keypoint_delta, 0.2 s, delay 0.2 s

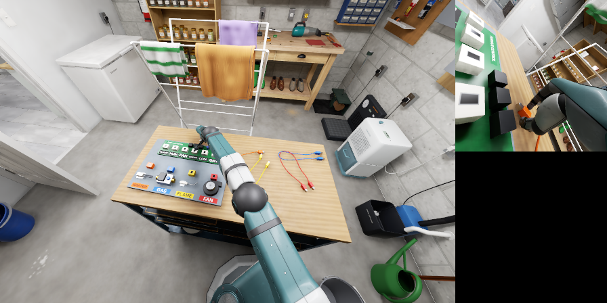R -141 665 617, 3 97 26, -53 -21 82, 10, tips 15 29 124, 15 65 125, 7 43 74. Base. Head 58 52. Camera 684, 0 79 62, 100 0 0

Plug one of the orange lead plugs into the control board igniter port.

R500501499496499508505502494t500506499i501494499m500500496 B500500500 E499500
